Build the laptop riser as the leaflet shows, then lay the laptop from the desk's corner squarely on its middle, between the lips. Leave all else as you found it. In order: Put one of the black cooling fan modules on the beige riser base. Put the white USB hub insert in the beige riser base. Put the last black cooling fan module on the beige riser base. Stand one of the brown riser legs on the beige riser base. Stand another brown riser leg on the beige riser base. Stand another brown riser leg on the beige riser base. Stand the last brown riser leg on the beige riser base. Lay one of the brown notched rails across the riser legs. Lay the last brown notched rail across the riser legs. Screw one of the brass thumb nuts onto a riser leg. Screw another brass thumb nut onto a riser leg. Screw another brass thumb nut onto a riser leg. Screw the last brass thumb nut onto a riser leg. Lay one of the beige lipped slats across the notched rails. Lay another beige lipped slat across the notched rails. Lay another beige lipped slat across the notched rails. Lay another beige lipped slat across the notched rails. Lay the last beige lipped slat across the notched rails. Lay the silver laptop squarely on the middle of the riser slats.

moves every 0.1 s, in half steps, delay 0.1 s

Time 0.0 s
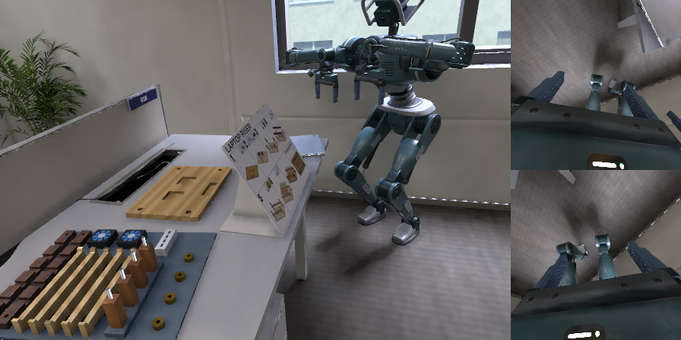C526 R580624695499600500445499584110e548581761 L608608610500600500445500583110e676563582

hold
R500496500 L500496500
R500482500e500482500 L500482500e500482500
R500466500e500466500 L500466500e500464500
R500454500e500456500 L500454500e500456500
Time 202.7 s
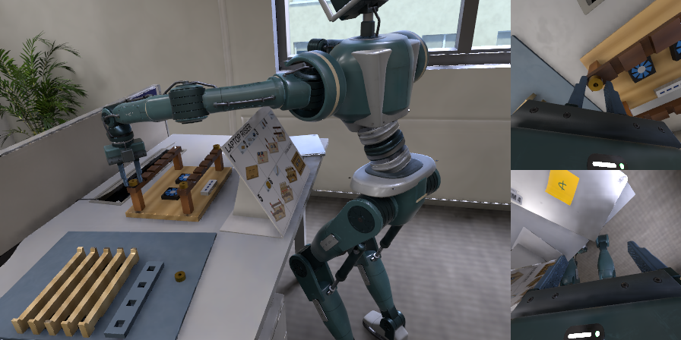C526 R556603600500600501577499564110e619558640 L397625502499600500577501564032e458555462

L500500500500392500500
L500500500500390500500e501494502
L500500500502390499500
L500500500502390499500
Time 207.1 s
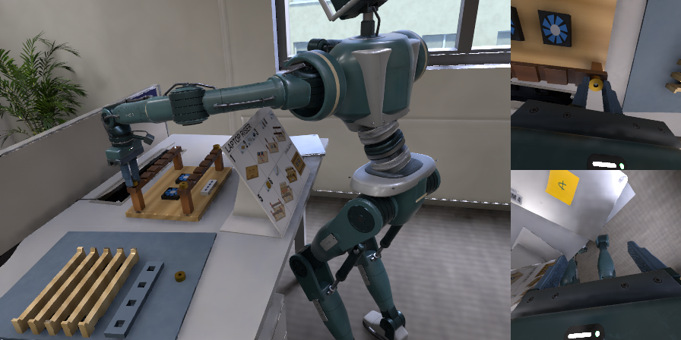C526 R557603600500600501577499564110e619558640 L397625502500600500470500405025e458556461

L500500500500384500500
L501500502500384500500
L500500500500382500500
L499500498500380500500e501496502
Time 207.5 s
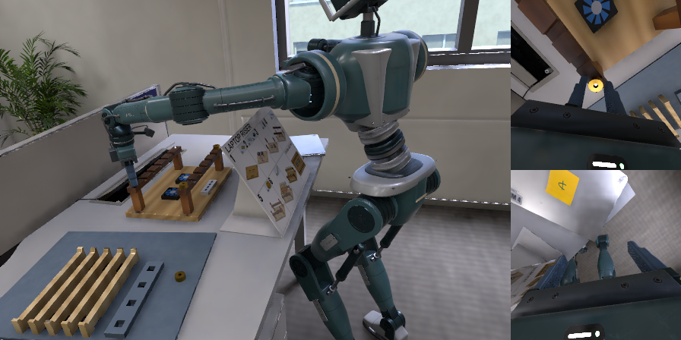C526 R557603600500600501577499564110e619558640 L397625502499600500554500416033e458556461

L500500500500382500500
L501500502502382499500
L500500500502382499500e502498499
L499500498500382500500
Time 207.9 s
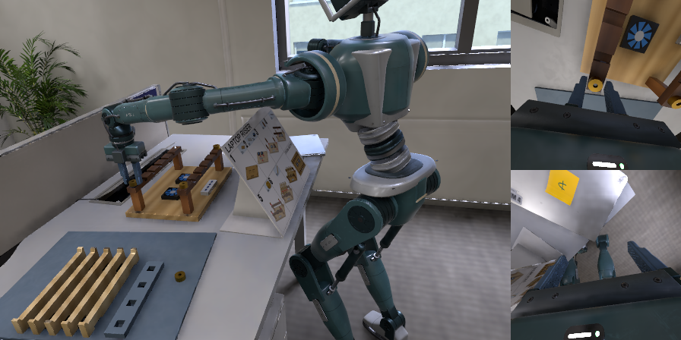C526 R556603600500600501577499564110e619558640 L397625502500600500600500501033e458555462

L500500500500382500500
L500500500500382500500e501494502
L500500500500382500500
L501498502500382500500
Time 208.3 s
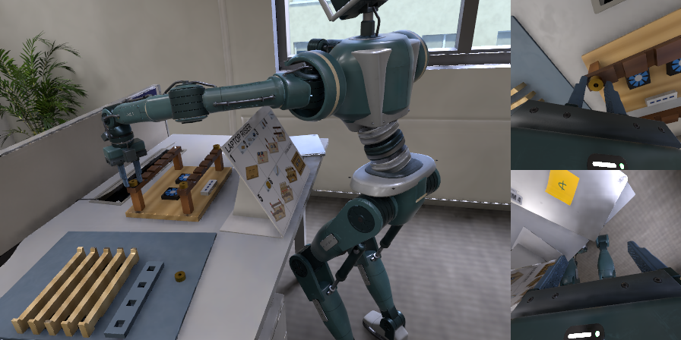C526 R556603600500600501577499564110e619558640 L397625502499600500562501578033e458555462

L502500499502382499500
L499502498502382499500e501494502
L499500498500382500500
L499498503500382500500
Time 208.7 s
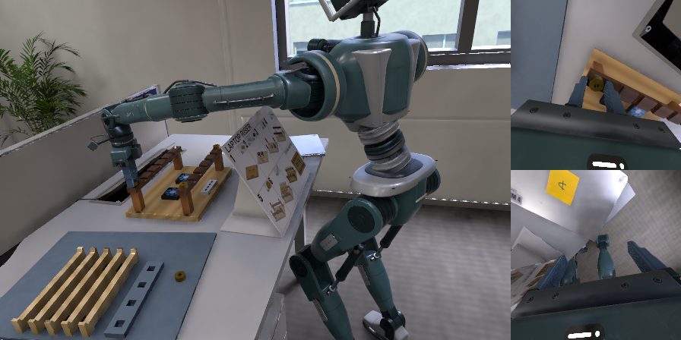C526 R556603600500600501577499564110e619558640 L396625502500600500478500597033e458554462

L500500500500380500500
L500500500500380500500
L500500500500382500500e501494502
L502500499500382500500
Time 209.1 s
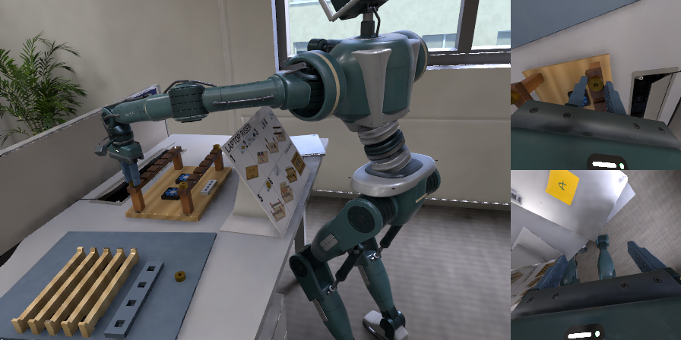C526 R556603600500600501577499564110e619558640 L397625502500600499415500552033e458555462

L500500500501382502500
L500500500501390502500
L500500500500432500500
L500500500500484500484
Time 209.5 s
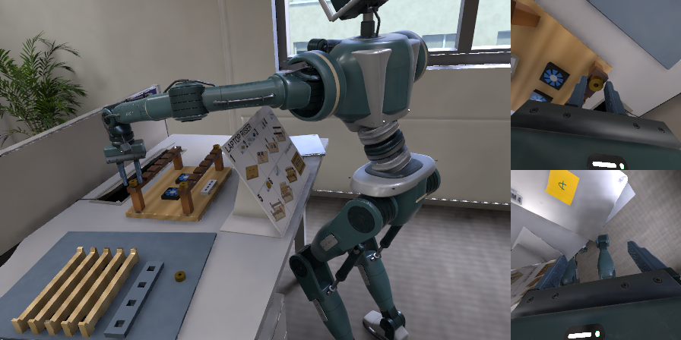C526 R556603600500600501577499564110e619558640 L397625502499600499404499471033e458554462

L500500500500542500500
L500500500500586500500e497496504
L500502500500604500500
L500502500500608500500
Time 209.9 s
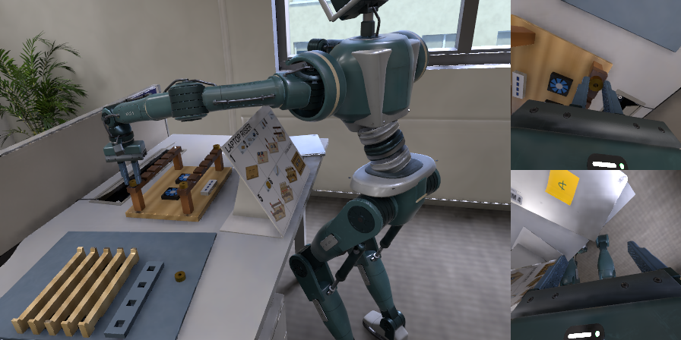C526 R557603600500600501577499564110e619558640 L397625502499600500403499522025e458554462

L500502500500608500500
L500502500499608498500
L500502500500608500500e499496503
L500502500500608500500
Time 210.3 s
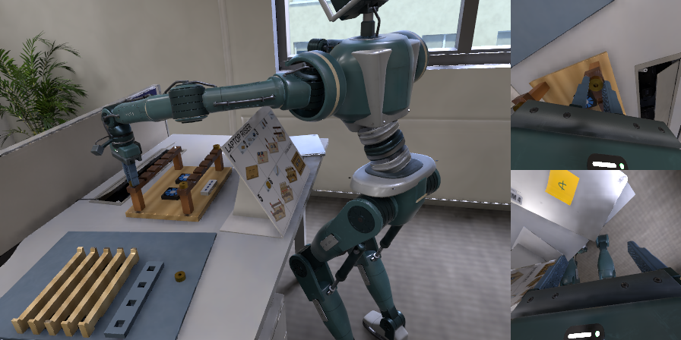C526 R557603600500600501577499564110e619558640 L397625502500600500441500581025e458555462

L500502500500608500500
L500502500500608500500
L500502500500608500500
L500502500498608501500e502498499
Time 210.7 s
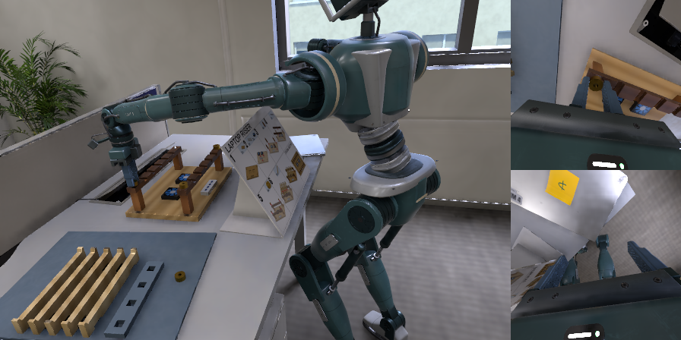C526 R557603600500600501577499564110e619558640 L397625502500600500529500596025e458555462

L500502500500608500500
L500502500500608500500
L500502500500608500500
L500502500500608500500e502500499
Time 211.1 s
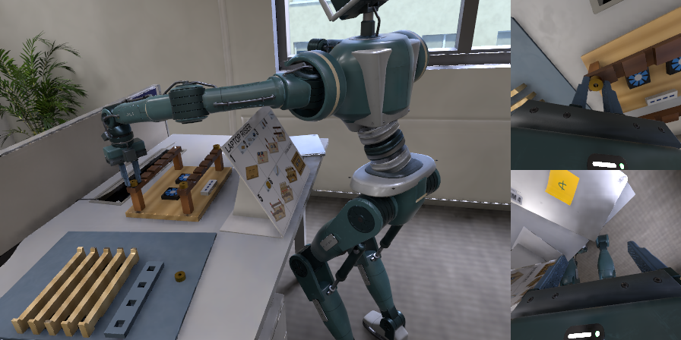C526 R557603600500600501577499564110e619558640 L397625502500600500585500553025e458555462

L500502500500608500500
L500502500498608501500
L500502500500608500500
L500502500500600500500e499496503
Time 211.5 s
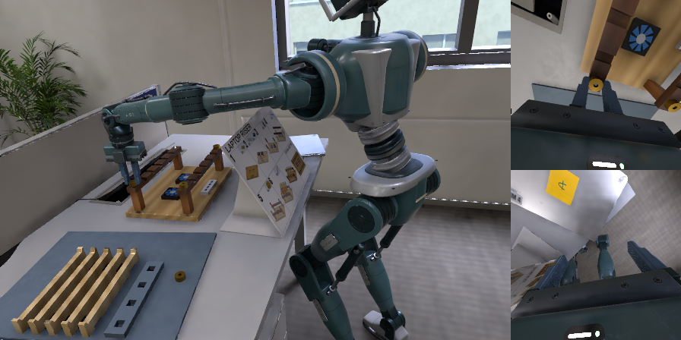C526 R557603600500600501577499564110e619558640 L397625502500600500594500465025e458556462

L500502500500562500500
L500502500500522500500
hold
hold
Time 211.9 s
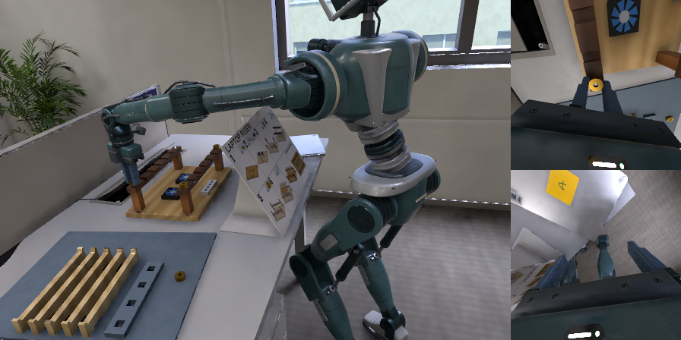C526 R557603600500600501577499564110e619558640 L397625502500600500580500440025e458555462

L500502500500528500500
L500502500500552500500
L500502500500538500500
L500502500500514500500
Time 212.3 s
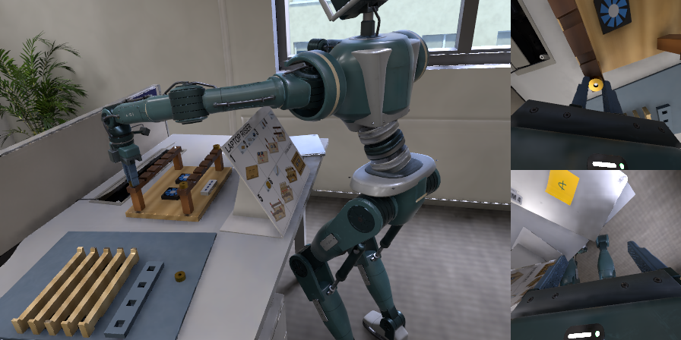C526 R557603600500600501577499564110e619558640 L397625502500600500564500423025e458555462

hold
hold
L500502500500528500500
L500502500500552500500
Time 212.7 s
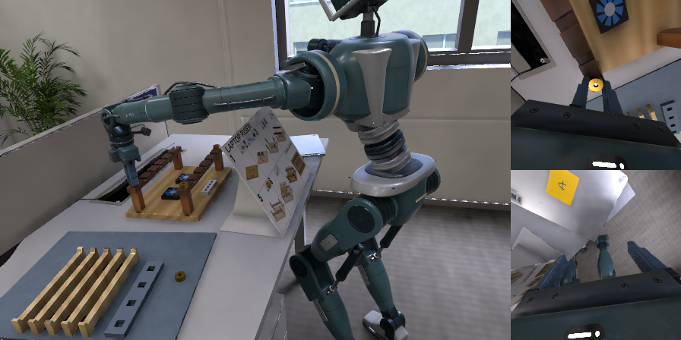C526 R557603600500600501577499564110e619558640 L397625502500600500555500417025e458556462

L500502500500538500500
hold
L500502500500502500490
hold
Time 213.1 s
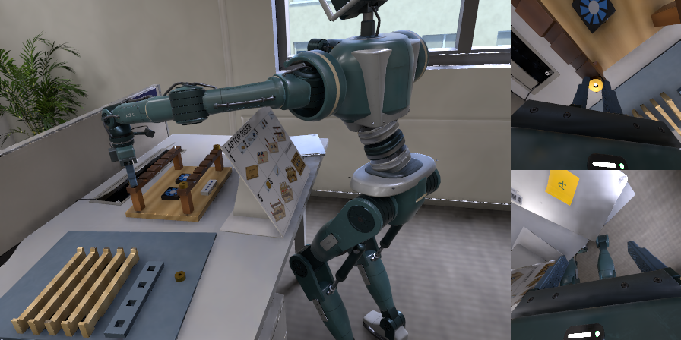C526 R557603600500600501577499564110e619558640 L397625502500600500540500408024e458556462

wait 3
L500500500500528500500
L500502500500552500500
L500500500500538500500
hold
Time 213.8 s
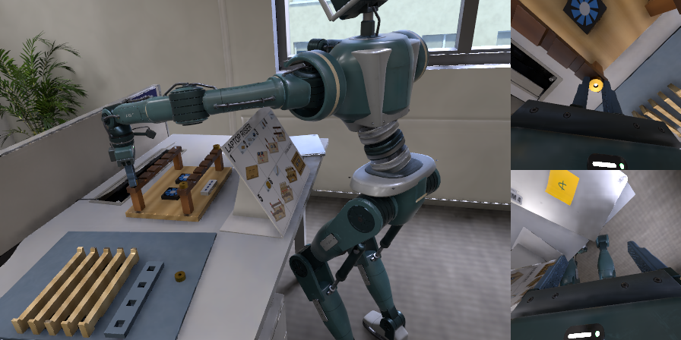C526 R557603600500600501577499564110e619558640 L397625502500600500522500402024e458556461

L500500500500504500500
hold
L500500500500506500500
L500500500500520500500
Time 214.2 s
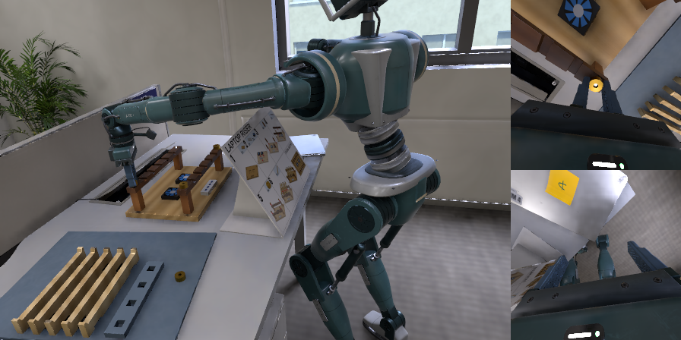C526 R557603600500600501577499564110e619558640 L397625502500600500516500401023e458556461

L500500500500532500500
L500500500500526500500
hold
hold
